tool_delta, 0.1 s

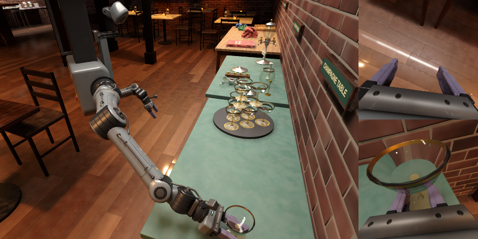R 179 680 387, 86 40 -33, -36 0 -93, 42. L -216 920 1580, 49 87 -1, -7 2 -100, 94. Base. Camera 1450, -1 53 85, 100 1 0

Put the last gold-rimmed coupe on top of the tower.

R500501499500500500460 L500500500 B500500500
